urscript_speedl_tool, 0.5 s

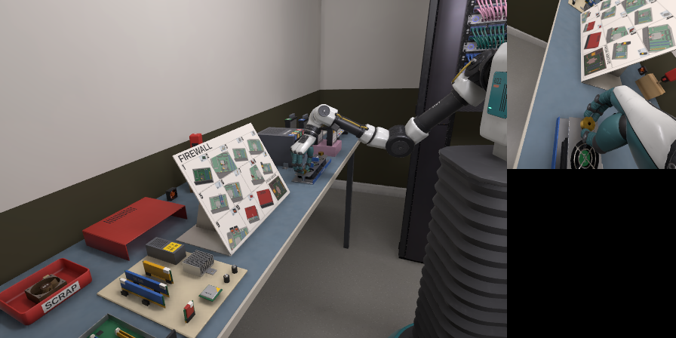R 177 425 1131, 0 100 0, -80 0 -60, 18, tips 15 31 124, 24 64 125, 6 64 125, -9 40 58, -21 39 53. Base. Camera 479, -2 34 94, 100 6 0

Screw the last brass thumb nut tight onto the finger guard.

speedl(in_tool([0.000, 0.001, 0.000, 0.00, 0.00, 2.03]), a=5)
rq_move(246)
set_thumb([0.000, 0.003, -0.002])
set_index([0.000, -0.002, -0.001])
set_middle([0.000, -0.002, -0.001])
set_ring([-0.001, 0.005, -0.004])
set_little([-0.001, 0.002, -0.001])
set_base([0.000, 0.000, 0.000])
